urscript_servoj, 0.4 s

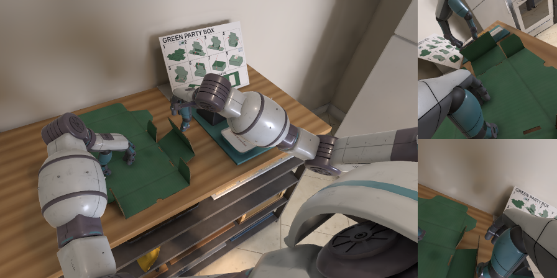R joints 45 12 -44 107 -1 -95 57, 691 36 1000, 14 6 -99, 97 -21 13, 56, tips 22 19 153, 30 96 155, 6 96 154. L joints 42 33 -21 80 73 -85 -67, 701 274 884, 5 0 -100, -16 99 -1, 55, tips 21 -20 153, 30 -96 155, 6 -96 154. Torso joints 556. Base. Camera 64 425 1650, 54 -46 -71, -57 -82 9
servoj([0.7829, 0.2126, -0.7670, 1.8719, -0.0132, -1.6600, 0.9932]) # right
rq_move(134) # right
set_thumb([0.022, 0.019, 0.153]) # right
set_index([0.030, 0.096, 0.155]) # right
set_middle([0.006, 0.096, 0.154]) # right
servoj([0.7283, 0.5729, -0.3633, 1.4019, 1.2705, -1.4807, -1.1777]) # left
rq_move(137) # left
set_thumb([0.021, -0.020, 0.153]) # left
set_index([0.030, -0.096, 0.155]) # left
set_middle([0.006, -0.096, 0.154]) # left
set_torso([0.556])
set_base([0.000, 0.000, 0.0000])

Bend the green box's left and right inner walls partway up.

servoj([0.7910, 0.2065, -0.7702, 1.8650, 0.0166, -1.6214, 0.9722]) # right
rq_move(132) # right
set_thumb([0.022, 0.018, 0.154]) # right
servoj([0.7218, 0.5696, -0.3675, 1.3945, 1.2613, -1.4702, -1.1821]) # left
rq_move(141) # left
set_thumb([0.024, -0.023, 0.153]) # left
set_index([0.030, -0.097, 0.155]) # left
